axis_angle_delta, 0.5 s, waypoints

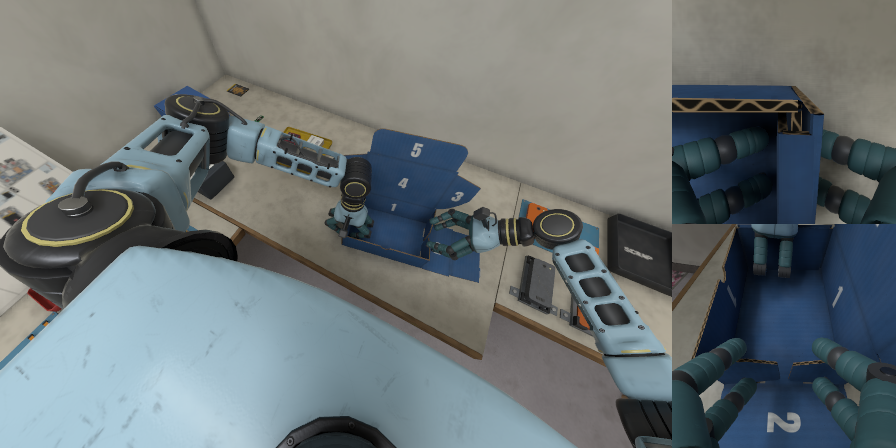R 439 -84 75, -15 77 -62, 98 20 1, 50, tips 19 -37 132, 19 29 132, -19 32 132, -19 -31 132. L 373 134 -3, -11 -2 -99, -19 98 0, 19, tips 19 18 109, 19 -18 109, -19 -16 108, -19 18 109. Base. Head 29 63. Camera 107 29 601, 40 22 -89, 48 -88 0

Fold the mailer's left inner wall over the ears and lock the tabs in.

right position: 1.0 -4.8 0.7; rotation: 0.16 -0.75 0.64 23.4; gripper: 6.2; thumb: 0.0 -0.2 -0.1; index: 0.0 1.0 0.0; middle: 0.0 0.7 -0.1; ring: 0.0 -0.8 -0.1
left position: -0.2 0.0 -0.7; rotation: -0.23 0.97 0.02 1.1; gripper: 2.0; thumb: 0.0 0.0 0.0; index: 0.0 0.0 0.0; middle: 0.0 -0.7 0.5; ring: 0.0 0.0 0.0
base: 0.0 0.0 0.0
